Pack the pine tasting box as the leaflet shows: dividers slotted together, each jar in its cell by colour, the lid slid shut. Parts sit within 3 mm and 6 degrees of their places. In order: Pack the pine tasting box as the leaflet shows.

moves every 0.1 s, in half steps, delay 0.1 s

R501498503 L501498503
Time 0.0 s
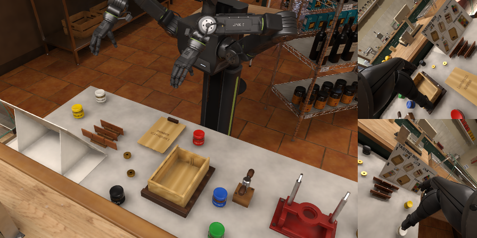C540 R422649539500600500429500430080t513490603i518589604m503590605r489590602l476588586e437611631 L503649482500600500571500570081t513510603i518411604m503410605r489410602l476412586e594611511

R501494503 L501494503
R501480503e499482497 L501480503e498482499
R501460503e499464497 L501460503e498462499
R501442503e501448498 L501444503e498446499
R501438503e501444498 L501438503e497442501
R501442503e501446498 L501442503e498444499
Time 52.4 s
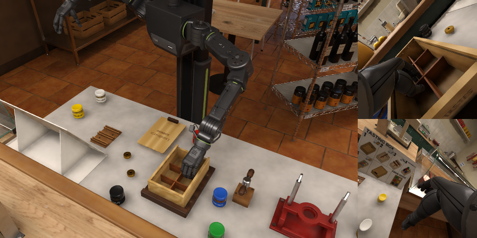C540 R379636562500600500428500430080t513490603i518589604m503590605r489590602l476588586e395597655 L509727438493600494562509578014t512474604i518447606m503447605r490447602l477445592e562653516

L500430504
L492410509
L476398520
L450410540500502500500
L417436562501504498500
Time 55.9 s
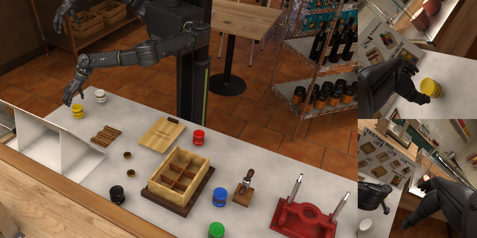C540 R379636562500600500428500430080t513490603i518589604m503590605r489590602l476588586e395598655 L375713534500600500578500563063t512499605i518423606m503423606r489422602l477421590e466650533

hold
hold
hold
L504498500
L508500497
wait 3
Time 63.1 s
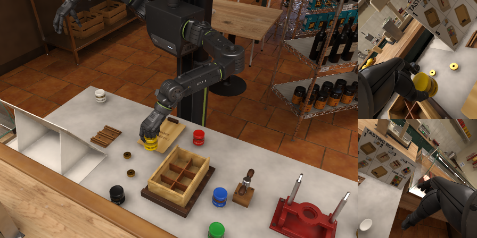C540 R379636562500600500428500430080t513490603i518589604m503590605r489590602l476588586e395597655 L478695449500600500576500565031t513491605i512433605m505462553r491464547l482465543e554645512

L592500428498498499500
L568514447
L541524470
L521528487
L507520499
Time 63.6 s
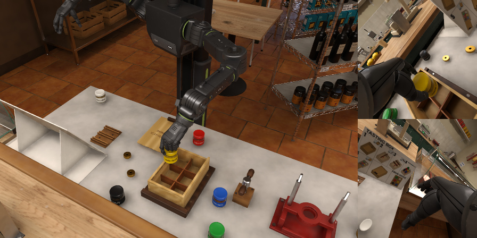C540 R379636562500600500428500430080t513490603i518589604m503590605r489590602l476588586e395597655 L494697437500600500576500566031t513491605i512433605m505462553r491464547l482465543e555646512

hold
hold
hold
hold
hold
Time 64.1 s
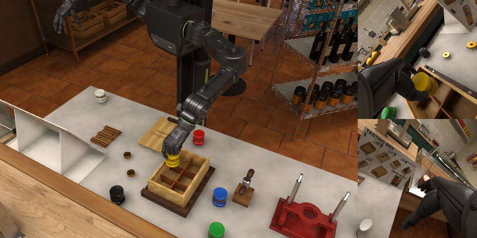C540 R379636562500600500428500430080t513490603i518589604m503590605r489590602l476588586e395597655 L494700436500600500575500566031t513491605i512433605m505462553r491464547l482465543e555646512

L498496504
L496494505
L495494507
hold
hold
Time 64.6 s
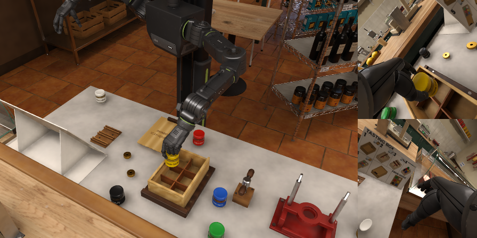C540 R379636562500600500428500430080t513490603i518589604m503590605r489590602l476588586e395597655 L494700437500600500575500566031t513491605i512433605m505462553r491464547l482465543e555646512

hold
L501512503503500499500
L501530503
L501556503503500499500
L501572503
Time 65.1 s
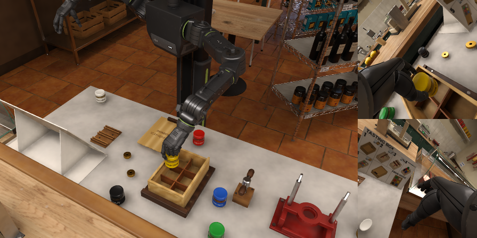C540 R379636562500600500428500430080t513490603i518589604m503590605r489590602l476588586e395597655 L494702437500600501575499566031t513491605i512433605m505462553r491464547l482465543e554647512

L501574503t499487499
L501568503500500500500
L500558504
L500548504
L500534504
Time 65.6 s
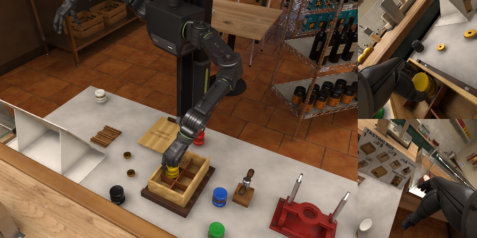C540 R379636562500600500428500430080t513490603i518589604m503590605r489590602l476588586e395597655 L494717437500600502575499566031t511491605i512433605m505462553r491464547l482465543e551651511

L500522504
L499510502
hold
Lt502487499
hold
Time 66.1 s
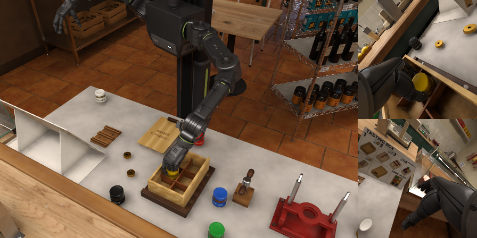C540 R379636562500600500428500430080t513490603i518589604m503590605r489590602l476588586e395597655 L494721437500600502575499566031t511491605i512433605m505462553r491464547l482465543e550653510

L500496504
hold
hold
L501498503t500494500i501506500
Lt499500500i500501500
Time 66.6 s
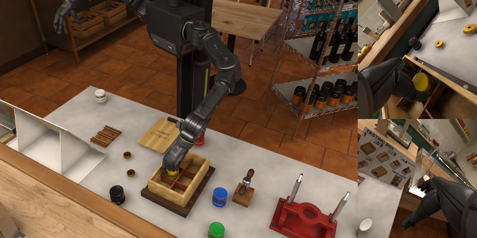C540 R379636562500600500428500430080t513490603i518589604m503590605r489590602l476588586e395597655 L494721437500600501575499566031t512491605i512433605m505462553r491464547l482465543e550653510

Lt500501500i500499500
Lt500501500i500499500
Lt500502500i500498500
hold
L500492504
L500484504t500499500i500498500m500501504r500502502l500500502
L500466504m500502506r500502505l500502504
L499446502t501499500m500501507l501503504e506478501
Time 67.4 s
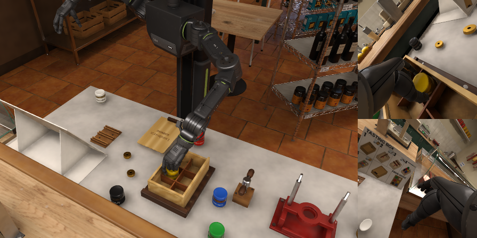C540 R379636562500600500428500430080t513490603i518589604m503590605r489590602l476588586e395597655 L494720437500600501575499566035t512493605i512429605m505464556r491466549l481465545e550653510

L493426510m500500505l501501504e514472504
L484412523500502500500m500499504r500500502l500500502e518468508
L465418552499504502500l500500502e529472513
L441440583498508504500m500500501r500500502e531480513
L422468610496510505500t500505500i500494500e529490513
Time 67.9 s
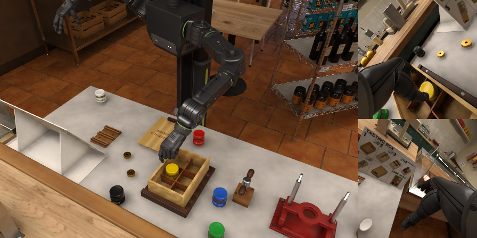C540 R379636562500600500428500430080t513490603i518589604m503590605r489590602l476588586e395597655 L489705443500600501576500564035t513493605i512429605m505463562r491466553l482467549e556647512

L410486625496512505500r500500502l501500501e518496508
L407496632498514506500e507498503
L404498633498514506500e494496498
L406500634498514506500e485494494
L407502632498512506500e472490488
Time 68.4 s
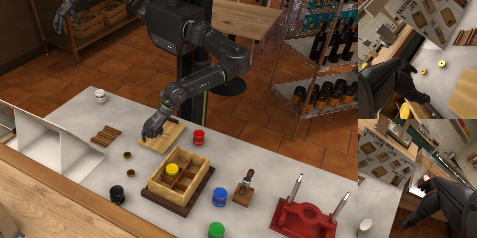C540 R379636562500600500428500430080t513490603i518589604m503590605r489590602l476588586e395597655 L471704467497600498582504558043t513498605i512423605m505464562r491466555l482467550e558646513

L407502632498512506500
L407500632499514506500
L407502632499514506500
L407502632497514507500
L408502630497512507500
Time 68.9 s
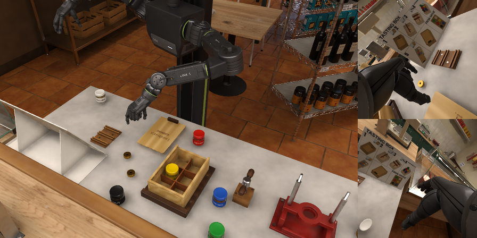C540 R379636562500600500428500430080t513490603i518589604m503590605r489590602l476588586e395597655 L453704491494600496586507551043t513498605i512423605m505464562r491466555l482467550e551645511

L408500630497512507500e405496479
L408500630499512506500e395496481
L408500630498514506500e386498486
L408502630498514506500e379504492
L408502630497512507500e369506501
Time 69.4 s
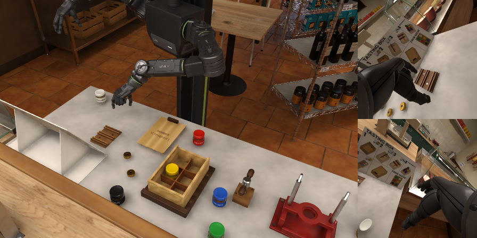C540 R379636562500600500428500430080t513490603i518589604m503590605r489590602l476588586e395598655 L432705519489599495590512542043t513498605i512423605m505464562r491466555l482467550e527645506

L409500631499512508500
L409500631499512508500
L410502629499512506500e368516529
L408502628498512506500e365516540
L411504627497512507500e370516549
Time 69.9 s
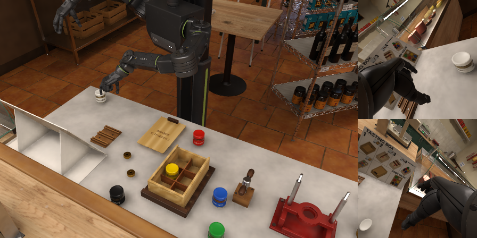C540 R379636562500600500428500430080t513490603i518589604m503590605r489590602l476588586e395597655 L413705545485599494592516535043t513498605i512423605m505464562r491466555l482467550e500647510

L413506622497512507500e378520557
L427514606499512506500e397524558
L442526584499508506500e423530548
L463534556500506504500
L480536531
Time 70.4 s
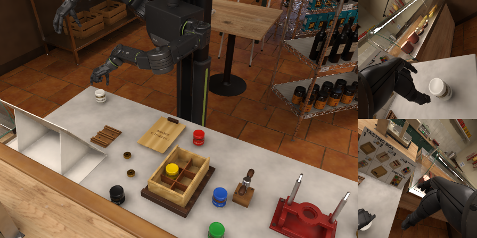C540 R379636562500600500428500430080t513490603i518589604m503590605r489590602l476588586e395597655 L399708564481598494594520529043t513498605i512423605m505464562r491466555l482467550e482650519

L493530510
hold
L503508499
hold
hold
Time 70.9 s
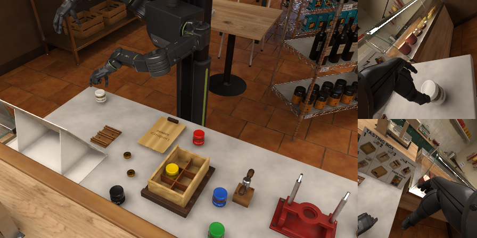C540 R379636562500600500428500430080t513490603i518589604m503590605r489590602l476588586e395598655 L397713566480598495594521527043t513498605i512423605m505464562r491466555l482467550e478655522

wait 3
L503500497
hold
L505500498
hold
hold
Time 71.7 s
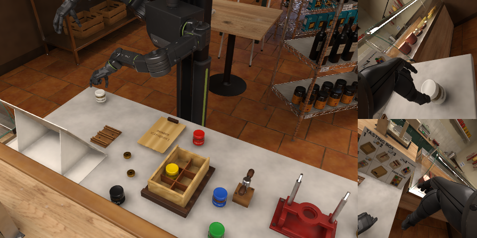C540 R379636562500600500428500430080t513490603i518589604m503590605r489590602l476588586e395598655 L397713566480598495594521527043t513498605i512423605m505464562r491466555l482467550e479655521

hold
L502512501
L502524501
L502540501
L502546501e494526508
L504544502
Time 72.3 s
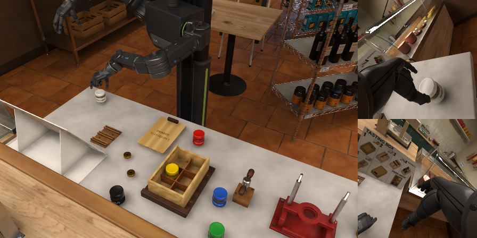C540 R379636562500600500428500430080t513490603i518589604m503590605r489590602l476588586e395598655 L397716566480598494594521528043t513498605i512423605m505464562r491466555l482467550e479657522

L504534502
L504522502
hold
hold
Lt500499500i500503500
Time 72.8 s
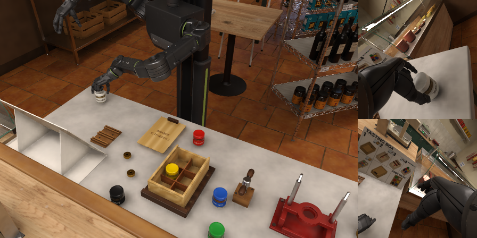C540 R379636562500600500428500430080t513490603i518589604m503590605r489590602l476588586e395597655 L397723566480598495594521528043t513498605i512423605m505464562r491466555l482467550e478661522

Lt500493500i500508500
Lt500490500i500512500
Lt500491500i500511500
Lt500492500i500499500
Lt500499500i501503500
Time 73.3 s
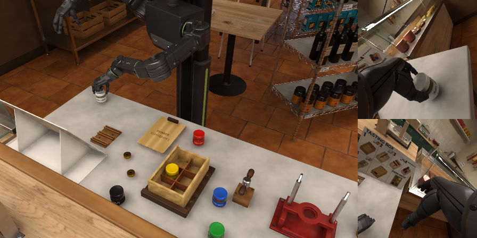C540 R379636562500600500428500430080t513490603i518589604m503590605r489590602l476588586e395597655 L397723566480598495594521528032t513491605i512431605m505464562r491466555l482467550e478661523

Lt500495499i501509499m500500498r500500498l500500498
Lt501492499i502515498m500500497
Li501512499r500500497
Lt501487499i501513499m500500497l501500498
Lr500500498
Lm500500497r500500498l501500498
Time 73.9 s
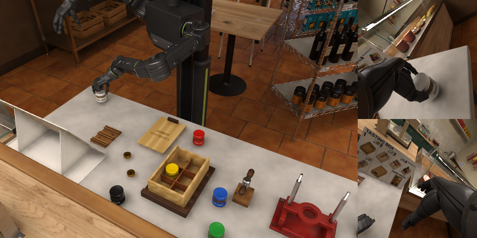C540 R379636562500600500428500430080t513490603i518589604m503590605r489590602l476588586e395597655 L397723566480598495594521528031t513491605i513433605m505463558r491466552l482467547e478661523

Lr500500498l500500498
hold
Li501513498m500500498r500499498l500500498
L502490501
L502474501
L492448494499504502500m500499498r500499499l500499499
L473420486499508502500
L450400474498516499500e498426495
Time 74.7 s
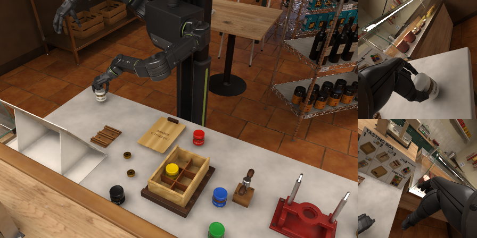C540 R379636562500600500428500430080t513490603i518589604m503590605r489590602l476588586e395597655 L397720566480598495594521527031t513492605i513433605m505463554r492465548l482467544e478659522

L430392466500524500500e492418503
L421396462500528500500t501487499r500499499l500499499
L424408463501526503500
L437426469501520503500
L456446477501516503500
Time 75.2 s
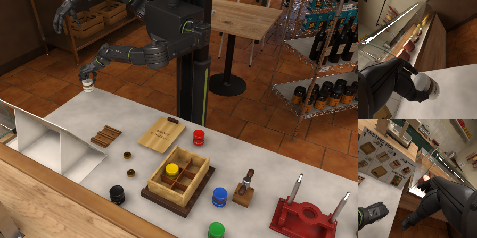C540 R379636562500600500428500430080t513490603i518589604m503590605r489590602l476588586e395597655 L384701560480598497597520513031t513492605i513433605m505462553r492464547l482465543e477645523

L472466484
L486480492
hold
hold
hold
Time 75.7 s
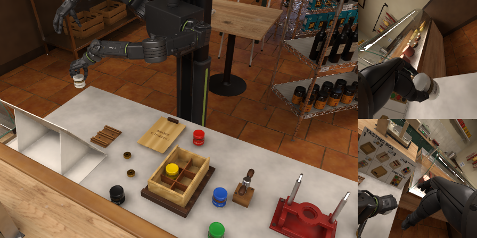C540 R379636562500600500428500430080t513490603i518589604m503590605r489590602l476588586e395597655 L377694556479598499598521506031t513492605i513433605m505462553r492464547l482465542e476641524

hold
hold
L504498502
L506498502
hold
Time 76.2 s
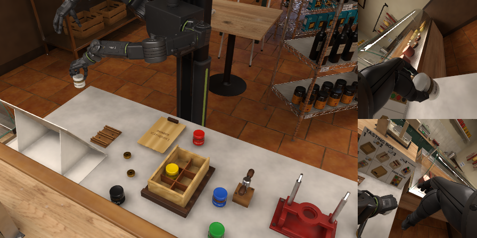C540 R379636562500600500428500430080t513490603i518589604m503590605r489590602l476588586e395597655 L377694556479598499598521506031t513492605i513433605m505462553r492464547l482465542e476641524

hold
hold
hold
B501504501
B502511504
B504520506
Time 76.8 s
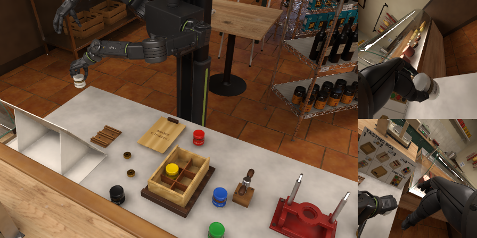C540 R379636562500600500428500430080t513490603i518589604m503590605r489590602l476588586e395597654 L378694556479598499598521506031t513492605i513433605m505462553r492464547l482465542e476641524

B505529509
B507537512
B508545515
B510551517
B511557518
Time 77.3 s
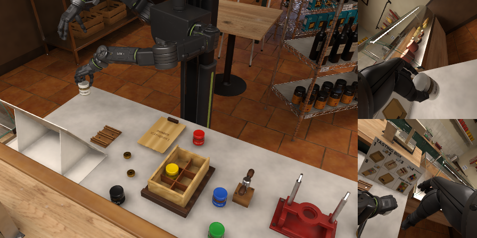C540 R393636541500600500431500427080t513490603i518589604m503590605r489590602l476588586e407597631 L392694536479598498597521510031t513492605i513433605m505462553r492464547l482465542e494641505

B511562520
B512567521
B512570523
B513572523
B513573524
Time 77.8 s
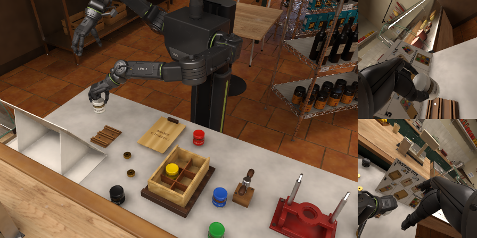C540 R419636505500600500437500422080t513490603i518589604m503590605r489590602l476588586e427597596 L419694500479598497596521518031t513492605i513433605m505462553r492464547l482465542e523641476

B513573524
B513573524
B512571523
B512568522
B511564520
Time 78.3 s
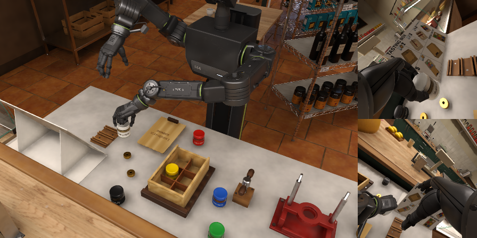C540 R452636468500600500444500417080t513490603i518589604m503590605r489590602l476588586e452597559 L452694462480598495594521526031t513492605i513433605m505462553r492464547l482465542e558641448

B511559519
B510553517
B509546515
B507539513
B506532510
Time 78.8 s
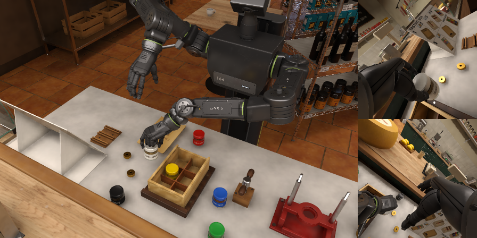C540 R479636442500600500449500414080t513490603i518589604m503590605r489590602l476588586e472597534 L479694436480598494593521531031t513492605i513433605m505462553r492464547l482465542e584641430

B504524507
B503515505
hold
hold
hold
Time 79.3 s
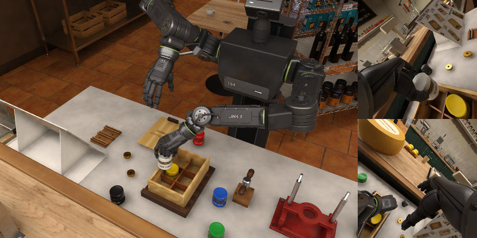C540 R488636434500600500451500413080t513490603i518589604m503590605r489590602l476588586e477597528 L488694428480598493592521533031t513492605i513433605m505462553r492464547l482465542e591641425

hold
hold
hold
L500494489500504500500
L494496478500508500500
